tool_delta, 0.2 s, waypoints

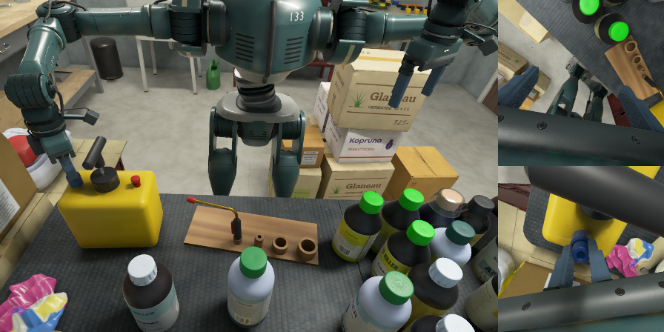R -396 492 507, 0 100 1, 61 0 -80, 20. L 378 293 586, 0 100 -1, -85 0 -53, 110. Base. Camera 731, 4 66 75, 100 -6 0

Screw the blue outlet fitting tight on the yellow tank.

R500500506501500549480 L500501500500500500500 B500500500
